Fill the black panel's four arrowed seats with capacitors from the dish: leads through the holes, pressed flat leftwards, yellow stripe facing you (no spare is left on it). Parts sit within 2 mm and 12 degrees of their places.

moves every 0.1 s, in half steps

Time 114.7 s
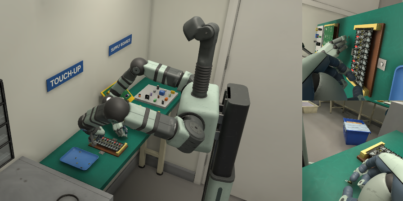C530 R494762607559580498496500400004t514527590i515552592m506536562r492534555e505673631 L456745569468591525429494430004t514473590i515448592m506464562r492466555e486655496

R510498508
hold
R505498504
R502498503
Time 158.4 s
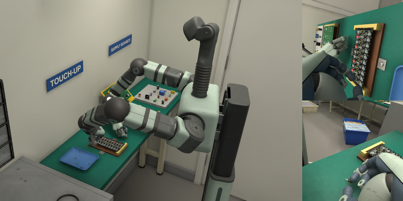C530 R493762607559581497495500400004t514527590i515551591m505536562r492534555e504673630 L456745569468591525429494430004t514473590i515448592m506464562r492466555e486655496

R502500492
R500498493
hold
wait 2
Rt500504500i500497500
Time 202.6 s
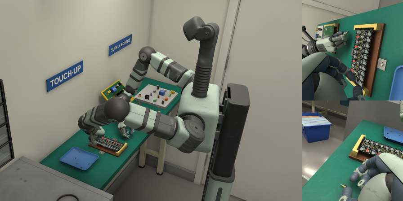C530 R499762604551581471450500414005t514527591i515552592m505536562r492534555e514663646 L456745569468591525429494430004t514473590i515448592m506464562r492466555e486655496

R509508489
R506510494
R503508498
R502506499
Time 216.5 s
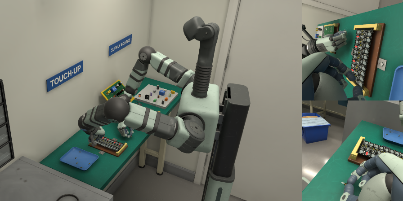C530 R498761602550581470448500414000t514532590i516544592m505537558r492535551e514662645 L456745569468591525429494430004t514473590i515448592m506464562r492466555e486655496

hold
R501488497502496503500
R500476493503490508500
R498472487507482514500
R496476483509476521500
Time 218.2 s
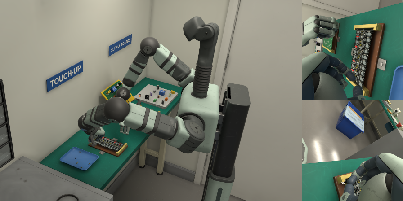C530 R493750592500600499515499401000t514532590i516544592m505537558r492535551e515641619 L456745568468591525429494430004t514473590i515448592m506464562r492466555e486655496

R497500488495472525500
R497500488494472523500
R497500488491474523500
R497500488491474523500
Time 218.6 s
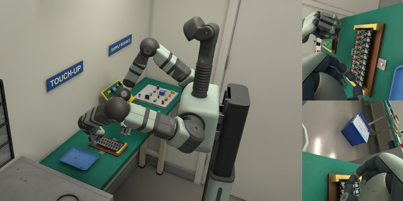C530 R491750589485599494533499406000t514532590i516544592m505537558r492535551e515641617 L456745569468591525429494430004t514473590i515448592m506464562r492466555e486655496

R497500488489472524500
R497500488488472522500
R496502491487474521500
R496502491487474521500
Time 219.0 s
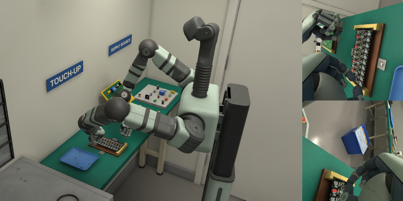C530 R489750586469593479554499416000t514532590i516544592m505537558r492535551e513643618 L456745568468591525429494430004t514473590i515448592m506464562r492466555e486655496

R495504489484472520500
R495506489483472518500
R496506491483474518500
R496506491483474518500
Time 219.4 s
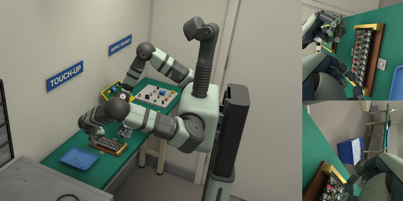C530 R487751583462584461570498428000t514532590i516544592m505537558r492535551e510649621 L456745569468591525429494430004t514473590i515448592m506464562r492466555e486655496

R493504490481472518500
R493504490479472516500
R493504490480474513500
R494504487480474513500
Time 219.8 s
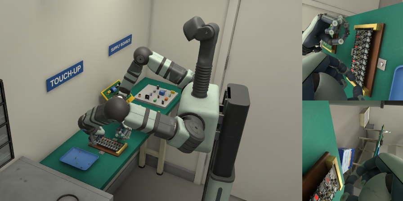C530 R486752580463573442583498444000t514532590i516544592m505537558r492535551e507656625 L456745569468591525429494430004t514473590i515448592m506464562r492466555e486655496

R495506489478472514500
R494508492479474512500
R496514493486482507500
R498518494492490506500
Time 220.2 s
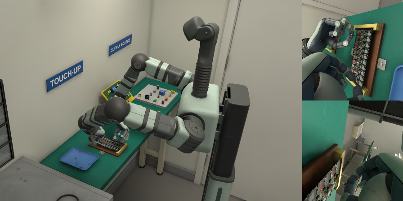C530 R484753578469561427591499459000t514532590i516544592m505537558r492535551e505667628 L456745569468591525429494430004t514473590i515448592m506464562r492466555e486655496

R501514494
R502506499
R502502499
hold
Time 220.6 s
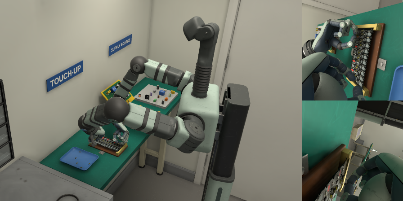C530 R484756577470559425593499462000t514532590i516544592m505537558r492535551e504669628 L456745569468591525429494430004t514473590i515448592m506464562r492466555e486655496

hold
R503498501
hold
R502500499
hold
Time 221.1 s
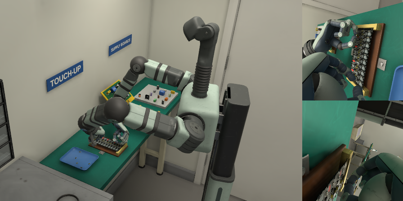C530 R484756577469559425592499462000t514532590i516544592m505537558r492535551e504669628 L456745569468591525429494430004t514473590i515448592m506464562r492466555e486655496

R502500499
R502500499
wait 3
R503500501
hold
R502502499
hold
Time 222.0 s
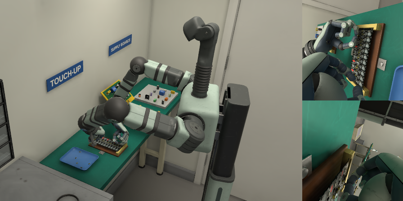C530 R484756577469559425592499462000t514532590i516544592m505537558r492535551e504670628 L456745569468591525429494430004t514473590i515448592m506464562r492466555e486655496

hold
R503500501
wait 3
R503502501
hold
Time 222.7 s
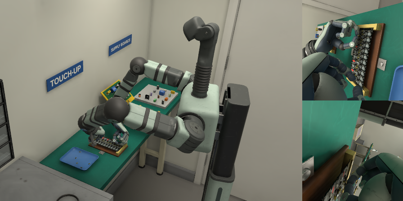C530 R484757577470559425592499462000t514532590i516544592m505537558r492535551e504671628 L456745569468591525429494430004t514473590i515448592m506464562r492466555e486655496

R503502501
R503500501
hold
hold
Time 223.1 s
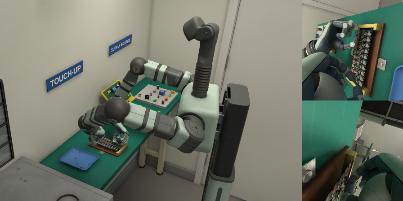C530 R484757578469559425592499462000t514532590i516544592m505537558r492535551e504671628 L456745569468591525429494430004t514473590i515448592m506464562r492466555e486655496

Rt500501500i500498499
Rt501500500i500499500
Rt500499500i500501500
hold
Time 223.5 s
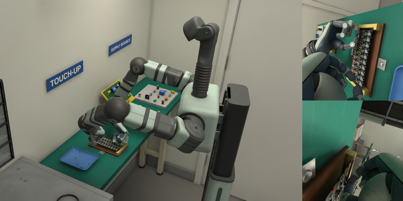C530 R484757578469559425592499462000t515531591i516544592m505536558r492535551e504671628 L456745569468591525429494430004t514473590i515448592m506464562r492466555e486655496

Rt500498500i500502500
Rt500497500i499505500m500500502r500500502
Rt500499500m500500503r500499503
Rm500500504r500499503
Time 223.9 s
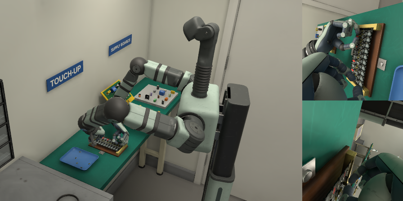C530 R484757578469559425592499462001t515529591i515548592m505536560r492534553e504671628 L456745569468591525429494430004t514473590i515448592m506464562r492466555e486655496

Rm500500502
R503496501m500500502r500500501
R503494501r500500501
hold
hold
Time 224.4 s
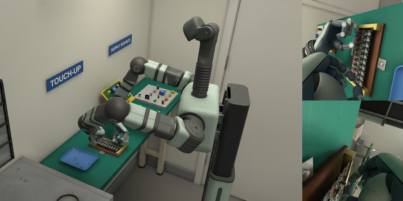C530 R484757578469559425592499462001t515530591i515549592m505536562r492534555e504670628 L456745569468591525429494430004t514473590i515448592m506464562r492466555e486655496

hold
R503492498503504498500t500498500i500502500 L496502493498486497500
R503486498507512496500 L490506485496472493500
R503486498510522493500 L489508483496466493500
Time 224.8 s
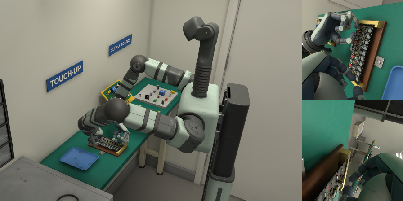C530 R484755578466562429590498456003t515528591i515551592m505536562r492534555e505667628 L454746566468593518438494421004t514473590i515448592m506464562r492466555e486656495

R503492498513528491500 L489508483496466493500
R503496498515530490500 L489506483497466492500
R503498498514530488500 L487506484497466492500
R503498498513532487500 L487508484497466492500
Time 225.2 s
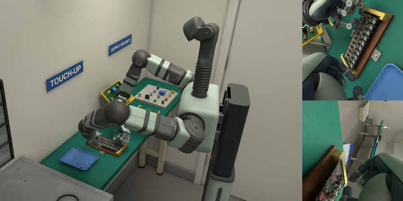C530 R484755578458572445577497437004t515528591i515551592m505536562r492534555e506660625 L451748563470595508460495408004t514473590i515448592m506464562r492466555e486656492

R503500498513532487500e509476499 L487508484499466491500
R503500498513530487500 L488508482499466491500
R502498499512530485500 L488508482499466491500
R501498497509532484500 L487506484500468493500
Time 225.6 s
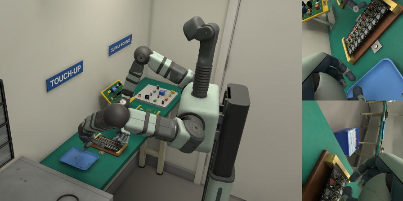C530 R484755578455581462560496420004t515528591i515551592m505536562r492534555e508654624 L448750559476597500485497401004t514473590i515448592m506464562r492466555e486658489

R501498497507532486500 L487506484500468493500
R502498499509530484500 L487506484502466492500
R502500499508530483500 L486504483502466492500e498514487
R501500497505532482500 L488502482502466492500e498514487
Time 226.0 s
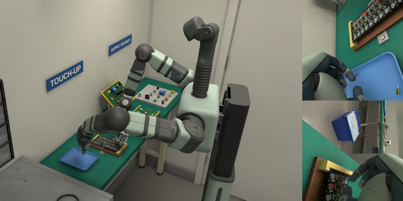C530 R484756578459588477539494408004t515528591i515551592m505536562r492534555e510651622 L445751555483598496510498401004t514473590i515448592m506464562r492466555e486659486

R501500497503532483500 L488502482502466492500
R502500499503530483500 L486502483503468493500
R500498500502530482500 L486504483503468493500
R500498500502532482500 L486506483503466493500
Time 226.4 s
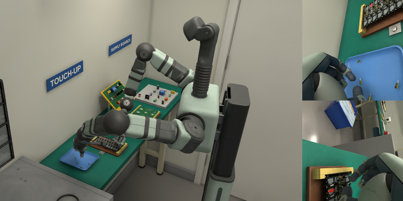C530 R484756578468594488515493401004t515528591i515551592m505536562r492534555e510649621 L442752551490599495535499406004t514473590i515448592m506464562r492466555e486661484

R500500500501532483500 L486508483504466492500
R500500500498530482500 L488508482506466494500
R498500501498530482500 L488510482506466494500
R498500501498530482500 L488512482506466494500
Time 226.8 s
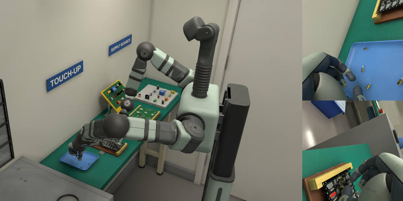C530 R484756578479598494491492401004t515528591i515551592m505536562r492534555e511648621 L439755547497600497557500418004t514473590i515448592m506464562r492466555e486663481

R500500500496530483500 L488514482506468494500
R500500500493532483500 L490518485505472497500
R501500502493532483500 L492518488503478498500
R499502503493532483500 L497512495
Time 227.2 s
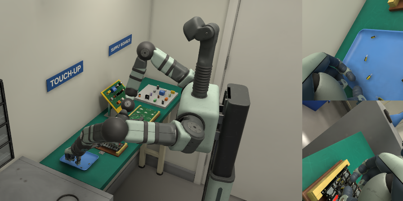C530 R484757578491599493467490406004t515528591i515551592m505536562r492534555e511647622 L436758544500600500572500431004t514473590i515448592m506464562r492466555e485666480

R499500503493528486500
R501500502494518492500 L503498501500500500500
R503500501498506497500
hold
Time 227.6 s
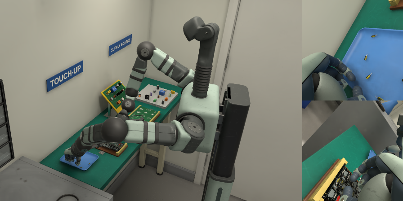C530 R483757578496599491456490411004t515528591i515551592m505536562r492534555e511648623 L436759544500600500572500431004t514473590i515448592m506464562r492466555e485666480

hold
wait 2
R502498503 L502498503
hold
hold
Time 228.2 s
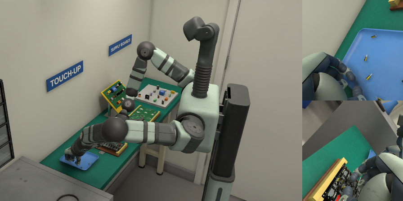C530 R483757579496599491456490411004t515528591i515551592m505536562r492534555e511648623 L436759544500600500572500431004t514473590i515448592m506464562r492466555e485666481

hold
R502504499
R501508497
R499506496
R498504494
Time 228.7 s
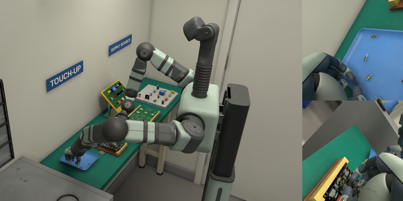C530 R483758578496599491456490411004t515528591i515551592m505536562r492534555e511649623 L436759544500600500572500431004t514473590i515448592m506464562r492466555e485666481

R499502491
R499500491
R497498492
R497498492
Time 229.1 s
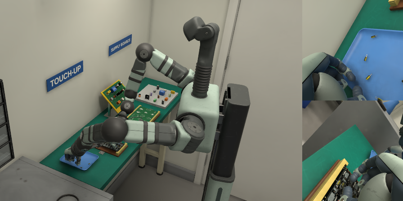C530 R482759576496599491456490411004t515527591i515551592m505536562r492534555e510650622 L436759544500600500572500431004t514473590i515448592m506464562r492466555e485666481

R496498491i500500499
R497500492
hold
hold
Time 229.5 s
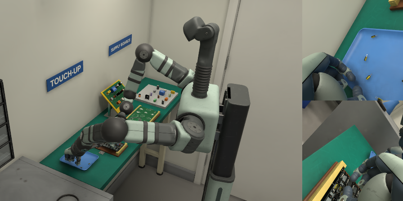C530 R481759575496599491456490411004t515527591i515551591m505536562r492534555e510650621 L436759544500600500572500431004t514473590i515448592m506464562r492466555e485666481

R503498501
hold
hold
hold
hold
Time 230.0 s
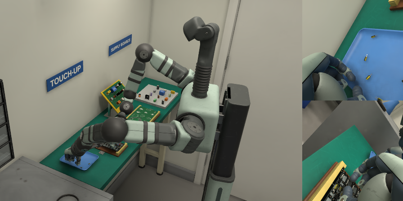C530 R482758575496599491456490411004t515527591i515551591m505536562r492534555e510650621 L436759544500600500572500431004t514473590i515448592m506464562r492466555e485666481

hold
R503500501
hold
hold
R503502501
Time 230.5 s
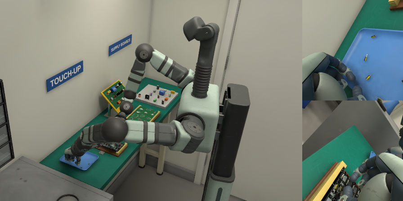C530 R482759575496599491456490411004t515528591i515551591m505536562r492534555e510650621 L436759544500600500572500431004t514473590i515448592m506464562r492466555e485666481

hold
hold
Rt500499500
hold
hold
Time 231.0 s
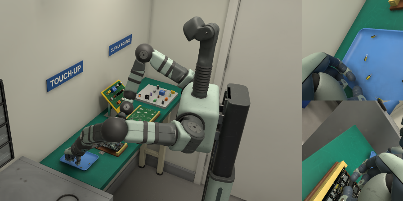C530 R482759575496599491456490411004t515527590i515551591m505536562r492534555e510650621 L436759544500600500572500431004t514473590i515448592m506464562r492466555e485666481

R500502500
hold
R503500501
R503500501
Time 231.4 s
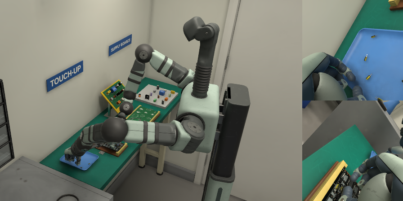C530 R482759575496599491456490411004t515527590i515551591m505536562r492534555e509650621 L436759544500600500572500431004t514473590i515448592m506464562r492466555e485666481

hold
hold
R503502501
hold
R503498501
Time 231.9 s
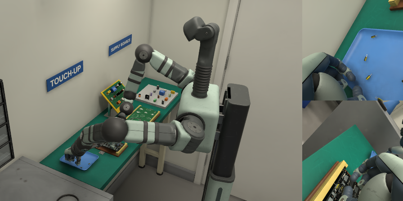C530 R482759575496599491456490411004t515527590i515551591m505536562r492534555e509650621 L436759544500600500572500431004t514473590i515448592m506464562r492466555e485666481

hold
hold
hold
hold
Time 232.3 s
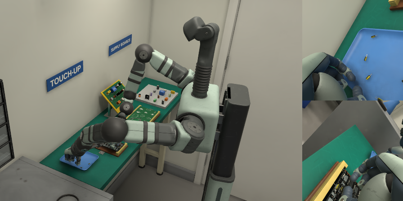C530 R482759575496599491456490411004t515527590i515551591m505536562r492534555e510650621 L436759544500600500572500431004t514473590i515448592m506464562r492466555e485666481

hold
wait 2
Rt500500501
R501500502
hold
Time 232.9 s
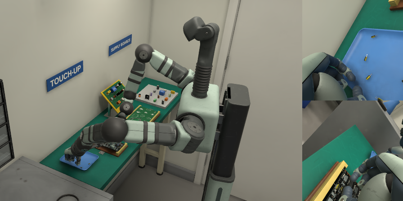C530 R482759575496599491456490411004t515527591i515551591m505536562r492534555e510650621 L436759544500600500572500431004t514473590i515448592m506464562r492466555e485666481

hold
hold
R502502499
hold
R503498501
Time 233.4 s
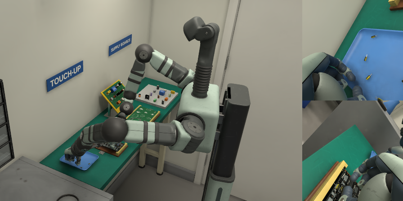C530 R482759575496599491456490411004t515528591i515551591m505536562r492534555e509650621 L436759544500600500572500431004t514473590i515448592m506464562r492466555e485666481

hold
R501500502
Rt499500500
hold
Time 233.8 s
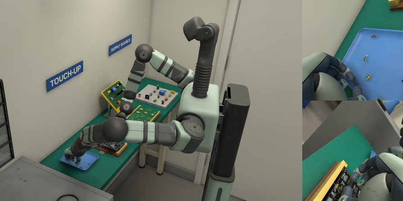C530 R482759575496599491456490411003t514528591i515551591m505536562r492534555e510650621 L436759544500600500572500431004t514473590i515448592m506464562r492466555e485666481

hold
Rt500499500
R502496503
R506488513499500498500
R512478528499498496500
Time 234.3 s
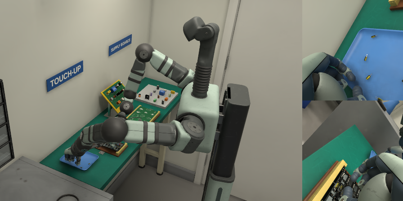C530 R482758576496599491456490411004t514527591i515551591m505536562r492534555e510649622 L436759544500600500572500431004t514473590i515448592m506464562r492466555e485666481

R519478550498494489500
R525484570497492485500
R527488583496490483500
R530490588497490481500
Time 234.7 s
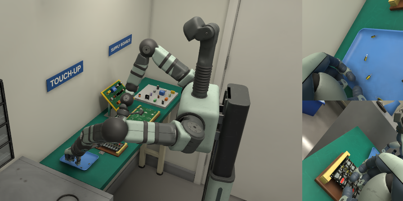C530 R487755590506599489460492408004t514527591i515551591m505536562r492534555e515646631 L436759544500600500572500431004t514473590i515448592m506464562r492466555e485666481

R530490588497490481500
R530490588498490482500
R531490590499490481500
R530490588499490481500
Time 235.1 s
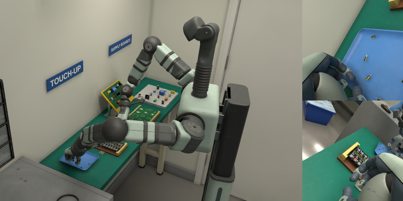C530 R493753609521597488467496406004t514527591i515551591m505536562r492534555e519646640 L436759544500600500572500431004t514473590i515448592m506464562r492466555e485666481

R530490588499490481500
R532490587499490481500
R532490587499490481500
R529492579501490483500
